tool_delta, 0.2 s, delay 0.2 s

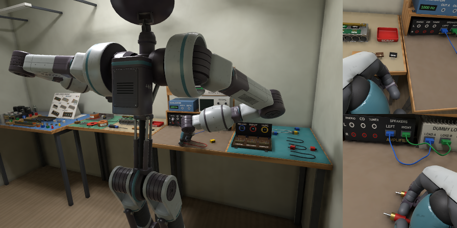R 47 544 1313, -37 89 27, 59 0 81, 0, tips 25 44 131, 28 69 134, 9 55 79. L -323 342 1396, 45 79 -41, -25 -33 -91, 9, tips 24 -37 133, 26 -79 135, 8 -54 93. Base. Camera 1383, -1 24 97, 100 6 0

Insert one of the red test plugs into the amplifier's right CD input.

R501500498t502516492i502485492m500500500 L500499500500500500501t500500500i500500500m500500500 B500500500
